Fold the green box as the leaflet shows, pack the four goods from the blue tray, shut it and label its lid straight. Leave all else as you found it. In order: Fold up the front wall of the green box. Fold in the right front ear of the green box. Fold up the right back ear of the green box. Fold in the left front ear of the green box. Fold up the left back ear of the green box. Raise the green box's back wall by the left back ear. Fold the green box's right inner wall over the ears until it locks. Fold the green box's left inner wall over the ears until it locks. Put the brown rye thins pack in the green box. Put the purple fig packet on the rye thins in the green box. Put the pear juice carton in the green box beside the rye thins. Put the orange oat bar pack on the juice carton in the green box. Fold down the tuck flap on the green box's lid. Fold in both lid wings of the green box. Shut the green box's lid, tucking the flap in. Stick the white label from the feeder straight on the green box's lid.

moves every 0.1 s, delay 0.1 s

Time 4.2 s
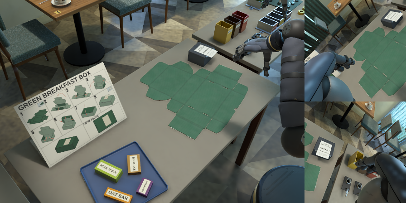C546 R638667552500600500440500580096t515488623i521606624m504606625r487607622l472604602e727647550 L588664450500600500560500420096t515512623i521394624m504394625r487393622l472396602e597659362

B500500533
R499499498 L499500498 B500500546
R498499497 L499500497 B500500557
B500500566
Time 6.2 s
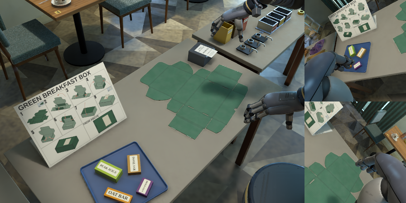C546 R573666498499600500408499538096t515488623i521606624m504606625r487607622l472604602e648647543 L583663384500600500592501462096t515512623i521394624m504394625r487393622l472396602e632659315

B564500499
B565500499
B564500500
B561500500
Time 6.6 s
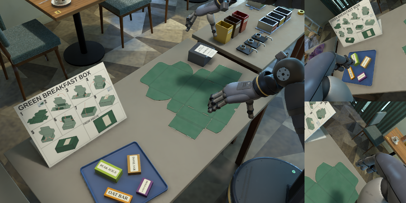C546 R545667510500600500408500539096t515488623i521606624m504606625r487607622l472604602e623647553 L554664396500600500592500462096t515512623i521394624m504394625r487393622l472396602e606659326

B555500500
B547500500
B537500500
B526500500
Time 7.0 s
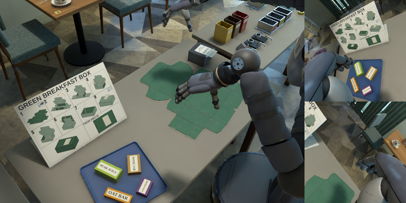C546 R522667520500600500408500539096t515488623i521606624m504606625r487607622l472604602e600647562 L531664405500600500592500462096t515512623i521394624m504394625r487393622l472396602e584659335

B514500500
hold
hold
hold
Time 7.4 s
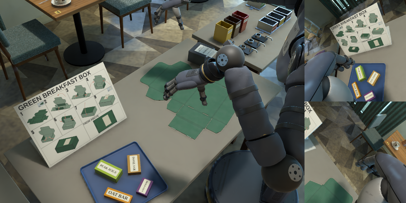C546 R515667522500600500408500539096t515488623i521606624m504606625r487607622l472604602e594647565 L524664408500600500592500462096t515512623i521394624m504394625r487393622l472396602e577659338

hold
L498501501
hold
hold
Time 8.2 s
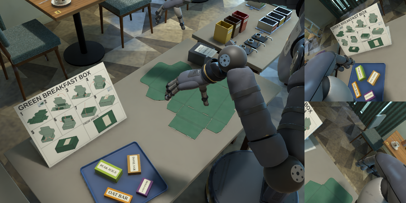C546 R516666522500600500408500539096t515488623i521606624m504606625r487607622l472604602e594647565 L525664408500600500592500462096t515512623i521394624m504394625r487393622l472396602e577659338

R500500502 L499500502 B500500453
R501500504 B500500444
B500500445
B500500454
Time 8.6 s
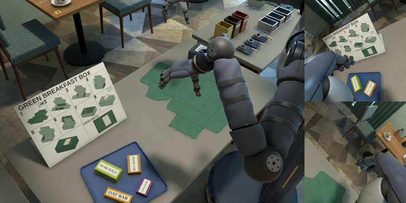C546 R525667538500600500413500549096t515488623i521606624m504606625r487607622l472604602e608647571 L520664423500600500587500451096t515512623i521394624m504394625r487393622l472396602e564659347

L501500499 B500500471
hold
R498500496 L499500496
R499500497 L499500497
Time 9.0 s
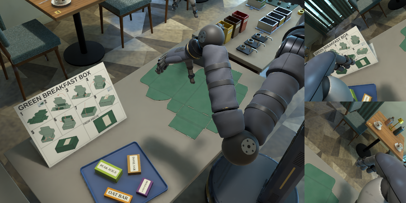C546 R534667550500600500418500557096t515488623i521606624m504606625r487607622l472604602e619647575 L519664436500600500582500443096t515512623i521394624m504394625r487393622l472396602e554659356

hold
hold
hold
Li499500500m500504500
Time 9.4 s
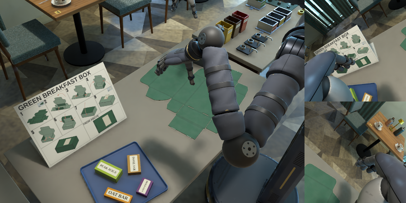C546 R533667548500600500418500557096t515488623i521606624m504606625r487607622l472604602e619647574 L518664435500600500582500443096t515512623i521394624m504394625r487393622l472396602e555659355

Li498500500m500524497r500516501l500505502
Li496500500m501551480r500543492l502529507
Li495500500m502555456r502562465l506558491
Lm502534457r503548448l507558463
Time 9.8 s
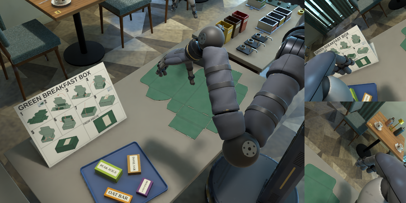C546 R533667548500600500418500557096t515488623i521606624m504606625r487607622l472604602e619647574 L518664435500600500582500443095t515512623i520394624m504410624r487403623l472400604e555659355

Lm501512473l505533455
Ll501507467
Lm500501495r500500495l500500489
Lr500499495l500500495
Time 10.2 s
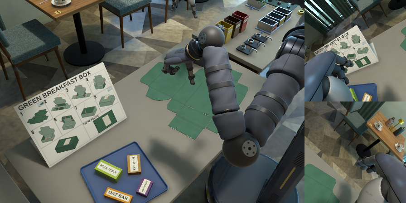C546 R534667549500600500418500557096t515488623i521606624m504606625r487607622l472604602e619647574 L518664435500600500582500443071t515512623i515396624m506456578r490461571l479461565e555659355

Ri499500500m500496500
Ri497500500m500476497r500484501l500495502 Lr500500498
Ri496500500m501449480r500456492l502471507 Lr500500499
Ri495500500m502445456r502438465l506442491
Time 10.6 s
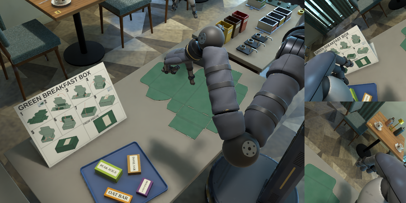C546 R533667549500600500418500557096t515488623i520606624m504599625r487603622l472603603e619647574 L518664435500600500582500443071t515512623i515396624m506456575r490460566l478461560e555659355

Rm502466457r503452448l507442463
Rm501488473r502478458l505467455
Rr501497480l501493467
Rm500499495r500500495l500500489
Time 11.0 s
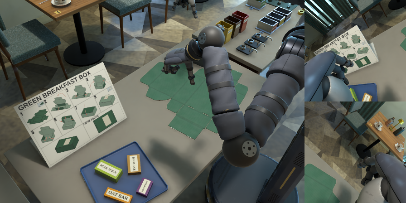C546 R533667549500600500418500557072t515488623i515605624m506545580r490539574l479538574e619647574 L518664435500600500582500443071t515512623i515396624m506456575r490460566l478461560e555659355

Rr500500498l501500498
Rr500501497l500500498
Rr500501497l500501497
Rr500500498l500500498
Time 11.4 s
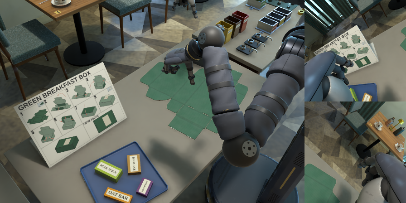C546 R533667549500600500418500557072t515488623i515605624m506544575r490540569l479539562e619647574 L518664435500600500582500443071t515512623i515396624m506456575r490460566l478461560e555659355

Rr500500499
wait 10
R510510494t500505502i500490502 L505510511500506499500
R520522489500500501500t500512501i500483498 L510520522500511497500
R528530486501500501500i500484497 L514526530501515496500
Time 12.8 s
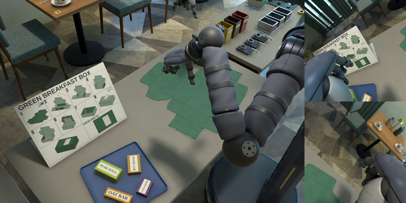C546 R535668547500600500418500557070t515489623i515603624m506544575r490540566l479539560e619648575 L519666437501600500580500440071t515512623i515396624m506456575r490460566l478461560e555659355

R532533485t500511499i500488489 L516529534501517496500
R533534483500500501500t500510494i501488484 L516531535501518496500e489506513
R533535483500500501500t500512487i501490487 L516531535502518496500
R532535483t500511484i500497493 L516532536502518495500
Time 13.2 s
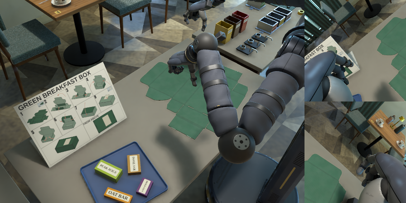C546 R548682541498600501418498557043t515504623i515581614m506544575r490540566l479539560e628658577 L526678450507600499564495423071t515512623i515396624m506456575r490460566l478461560e551658358

R532535483501500500500t500510488i500498499e519518501 L515532536501518496500
R533535483501500501500t500507498i501493498m500500499r500500499l500500499e520517501 L516531536501518496500
R533534483t500501499i500498500 L516531535502518496500
R533534483t500503498i500497499 L516531535502518496500
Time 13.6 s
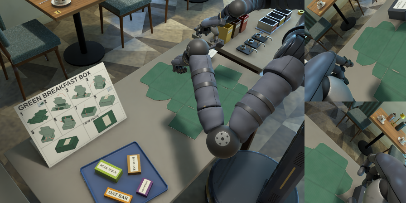C546 R562697533496600502418496557027t516518608i516575607m506544574r490540566l479539560e637666578 L533692466513599498540493409071t515512623i515396624m506456575r490460566l478461560e547671371

R533534482501500501500t501511495i501491497m500500497r500501498l500501498 L516531535501518496500
R533535482t500499499i500501500m500500501r500500501l500500501 L516531535501518495500
R532535483t500497500i499505502m500500501r500500501 L516531535501518495500
R532535483500500501500e520517494 L516531536501518496500
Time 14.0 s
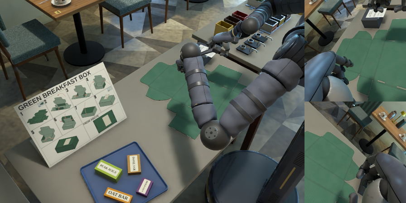C546 R576712526495600503418494557017t516524606i517568605m506544572r490540565l478539558e646676575 L540705481520598495513492401071t515512623i515396624m506456575r490460566l478461560e546682385

R533535483501500501500e520516493 L516531536501517496500
R533535483e520517491 L516532535501517496500
R533534482501500501500e520517490 L516531535502518496500
R532534482 L516531535502518496500
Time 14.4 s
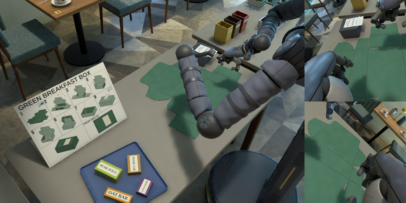C546 R590727518494600504418493557026t516519606i516575608m506544574r490540566l478539560e655683572 L547719496524597490486493401071t515512623i515396624m506456575r490460566l478461560e546690402

R532535483 L516531535501517496500
R533535484500500501500 L516531535501517496500
R533534484e518513488 L516531535501518496500
R529531485501500501500e513511489 L515528531501516496500
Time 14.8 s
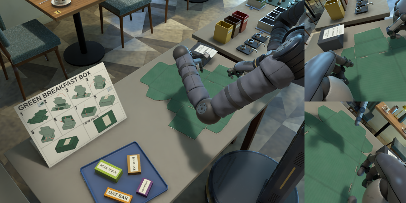C546 R604742511492600505418491557026t516519606i516575608m506544574r490540566l478539560e664690567 L554733511527595485460497408071t515512623i515396624m506456575r490460566l478461560e548693422

R523525487e510509489 L512523526501513497500
R514514492 L506513515501507499500
L502505504501502500500
R500500499
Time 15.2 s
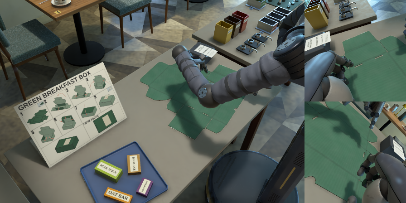C546 R614753506491599506418489557026t516518606i516575608m506544574r490540566l478539560e669694562 L560742522528594480443500418071t515512623i515396624m506456575r490460566l478461560e552692438

L499500499
hold
hold
hold
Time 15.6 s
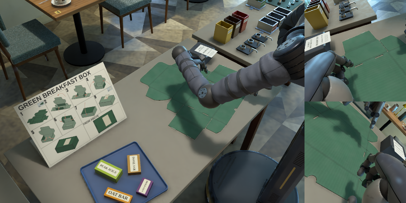C546 R614753505491599506418490557026t516518606i516575608m506544574r490540566l478539560e669694562 L560742522528594481443500418071t515512623i515396624m506456575r490460566l478461560e552692438

L500499501
hold
L500500500
hold
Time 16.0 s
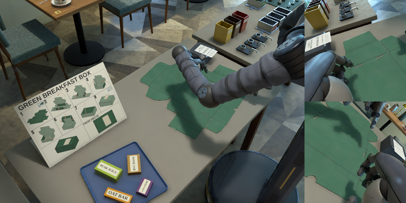C546 R614753505491599506418490557026t516518606i516575608m506544574r490540566l478539560e669694562 L560742522528594481443500418071t515512623i515396624m506456575r490460566l478461560e552692438

hold
R498504498 L500514500
R495508496 L500529500
R493511494 L501538499
R493513493 L500540500
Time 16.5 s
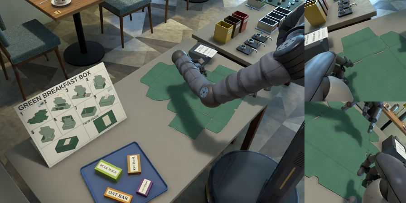C546 R613754505491599506418489557026t516518606i516575608m506544574r490540566l478539560e668695561 L560748522528594480443500418071t515512623i515396624m506456575r490460566l478461560e553693439

R492516491 L500537500
R491517491 L500531500
R491516491 L500524500
R493514492e490506492 L500518500
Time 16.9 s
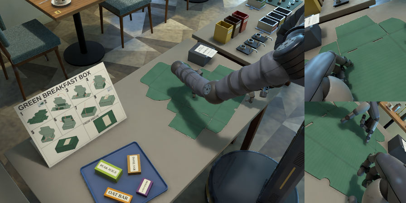C546 R609762501491599506418490557026t516518606i516575608m506544574r490540566l478539560e665699557 L560766522528594480443500418071t515512623i515396624m506456575r490460566l478461560e558694445

R494512493 L500514500
R495509495 L500518498
R496505499 L501519497t496497501i497496498
Li497494498
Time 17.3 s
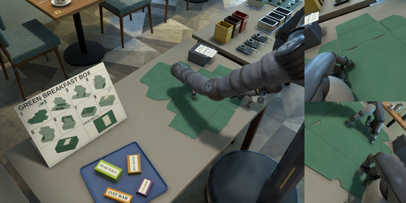C546 R607766497491599506418489557026t516518606i516575608m506544574r490540566l478539560e662701553 L559767523529594482443502418074t520515622i519398625m506456575r490460566l478461560e559693449

Lt493495501i496493497
Lt492494502i496493497
Lt491493502i495494497
Lt490491502
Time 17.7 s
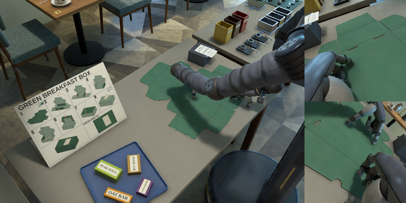C546 R607766498491599506418489557026t516518606i516575608m506544574r490540566l478539560e662701553 L559768523528594482443501418076t520516622i519394624m506456575r490460566l478461560e559693449

R498501502 Lt489491502i494496498
R497501503 L501518495t489490502i494497498
Lt488489502i493498498
Lt487488503i493500499
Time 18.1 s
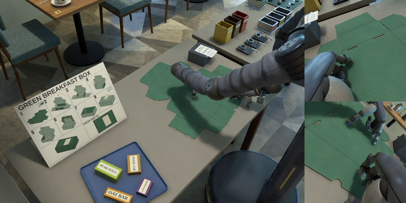C546 R606766498491599506418489557026t516518606i516575608m506544574r490540566l478539560e662701553 L560768523528594481443501418078t519516622i517392623m506456575r490460566l478461560e559693449

Lt487487503i493500499
Lt487486503i493501500
Lt486486503i493502500
Li493503500
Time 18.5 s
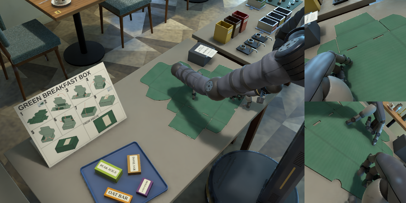C546 R607766498491599506418489557026t516518606i516575608m506544574r490540566l478539560e662701553 L560768523528594481443501418077t518516622i516391623m506456575r490460566l478461560e559693449

R497505504 Lt486485503
R494514505 Lt486484503i493504500
R492516506 Lt486483503
R492509506 Lt486482503i494505501
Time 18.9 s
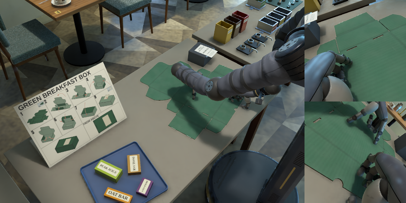C546 R606770499491599506418489557026t516518606i516575608m506544574r490540566l478539560e662701553 L560768523528594481443501418078t517516622i515391622m506456575r490460566l478461560e559693449

R491503506 Lt485481503i494506501
R490502509t501500500 Li494507501
R489502509 Lt485480503i494508501
R491502507 Lt485479503i495510502
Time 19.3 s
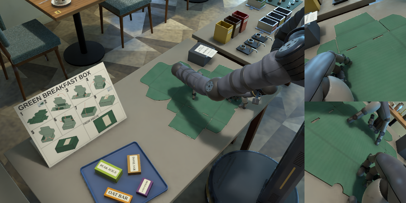C546 R603771500491599506418490557027t516518607i516575608m506544574r490540566l478539560e661701553 L560767523528594481443500418078t517516622i515391622m506456575r490460566l478461560e559693449

R492501507 Lt485478503i495512503
R492501507 Lt485477503i496514504
R492500506t501503499 Lt485476503i496516504
R493499506 Lt485475503i496518504
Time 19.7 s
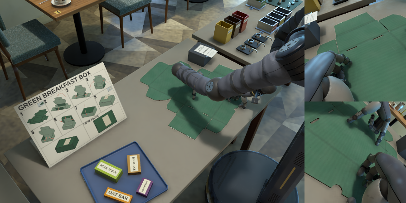C546 R603770501492600506418490557028t516516607i516575608m506544574r490540566l478539560e661701554 L560767523528594481443500418078t516516622i514391622m506456575r490460566l478461560e559694449

R493496506t501504499e496497503
R493492505t500505498e495496505 Lt486474504i497517504
R492489505 Lt486473504
R491487506500500500500t500506497 Lt486472504
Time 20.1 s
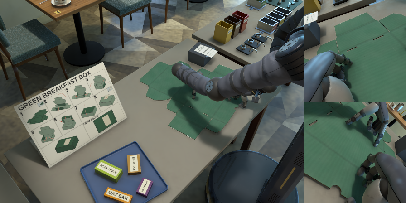C546 R603768501491599506418490557029t517516608i516575608m506544574r490540566l478539560e660700554 L560767523528594482443501418077t515516622i515392623m506456575r490460566l478461560e559693449

R489485508t500506497
R487484509t500507496 Lt486471504
R486484510t499504498
R488485509t499498501 Lt486471504
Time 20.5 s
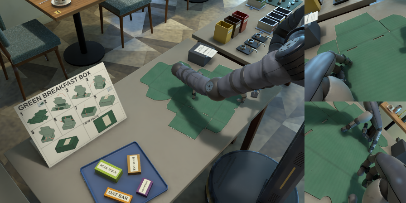C546 R600762502491599506418489556023t517521605i516575608m506544574r490540566l478539560e659698557 L560767523528594482443501418077t516516622i515392623m506456575r490460566l478461560e559693449

R487485510 Lt486470504
R485486511e492492509
R483488513
R480491514 Lt486470504
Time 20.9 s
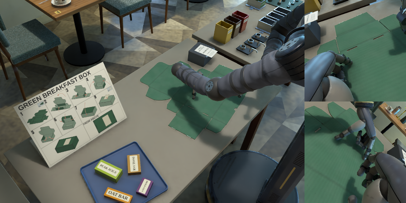C546 R594755506491599506418489557025t516519606i516575608m506544574r490540566l478539560e657696560 L560767523528594481443500418077t516515622i515392623m506456575r490460566l478461560e559693449

R480495514500500500500
R480499515501500502500
R479502515503500504500
R479505515505500507500e493498501
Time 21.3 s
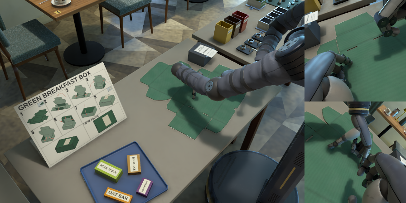C546 R587753512489599508419487556025t516519606i516575608m506544574r490540566l478539560e654693562 L560767523528594481443500418077t516515622i515392622m506456575r490460566l478461560e559693449

R479508515506500510500 Lt487470504
R479510515507500511500
R481512513507500511500
R482514513507500510500
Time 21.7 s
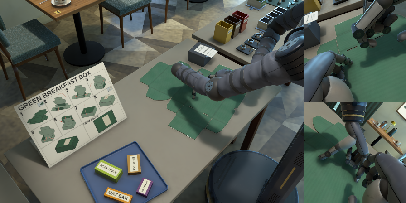C546 R578755517475595518422469554025t516519606i516575608m506544574r490540566l478539560e652693561 L560767523528594481443500418077t516515622i515392622m506456575r490460566l478461560e559693449

R484518512506500509500
R486521510504500507500e494506491
R490519508503500505500
R494510505
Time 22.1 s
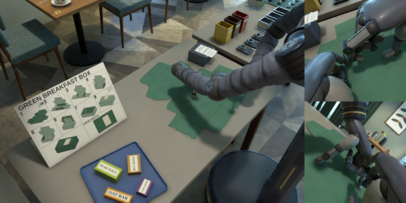C546 R572762522463590525426456551025t516519606i516575608m506544574r490540566l478539560e650696558 L560767523528594481443500418077t516515622i515392622m506456575r490460566l478461560e559693449

hold
R498502502
hold
hold
hold
hold
Lt488470504
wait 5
Lt488471504
hold
hold
hold
Lt487472504
hold
hold
hold
Lt487472504i495517504
hold
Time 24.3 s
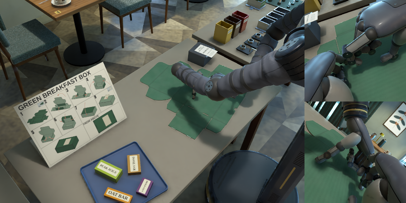C546 R572763522462589526427454551025t516519606i516575608m506544574r490540566l478539560e650697556 L560767523528594481443500418077t516515622i515392623m506456575r490460566l478461560e559693449

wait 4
R509495495 Lt488473504
R520489487499500499500
R530490481497500496500e513502501 Lt487473504
R533494478495500493500e512502500
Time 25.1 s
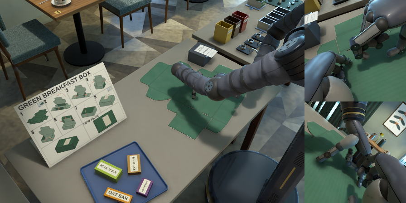C546 R576761519463589526427455551025t516519606i516575608m506544574r490540566l478539560e653697557 L560767523528594481443500418077t517515622i515392623m506456575r490460566l478461560e559693449

R534501477493500489500e512503498
R532507478491500486500e512504497
R530510479490500485500e511504497
R529512480490500486500e510504497 Li496517503
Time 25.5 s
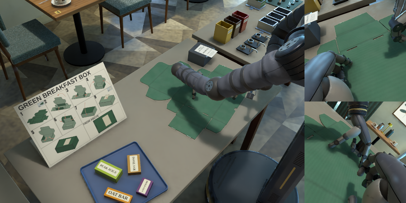C546 R592760508476596517421471554025t516519606i516575608m506544574r490540566l478539560e658698556 L560767523528594481443500418077t516515622i515392623m506456575r490460566l478461560e559693449

R526515482492500489500e509505494 Li496517504
R521517486495500493500e508506492
R512512492
hold
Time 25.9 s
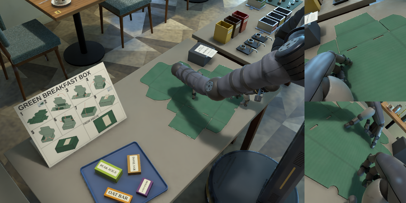C546 R605766499491599506418489557025t516519606i516575608m506544574r490540566l478539560e662701553 L560767523528594481443501418077t516515622i515392623m506456575r490460566l478461560e559693449

hold
hold
hold
hold
R496502503
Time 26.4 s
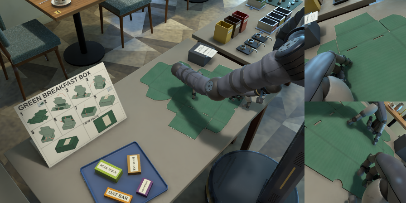C546 R606767498492599506418490557025t516519606i516575608m506544574r490540566l478539560e662701553 L560767523528594481443501418077t516515622i515392623m506456575r490460566l478461560e559693449

hold
Lt488474504
hold
hold
R496509504
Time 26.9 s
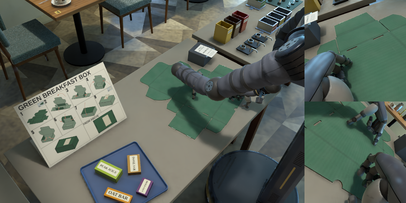C546 R606767498492599506418490557025t516519606i516575608m506544574r490540566l478539560e662701553 L560767523528594481443501418077t516515622i515392623m506456575r490460566l478461560e559693449

R494516505 Li497517504
R494513505
R494506505
R492503507
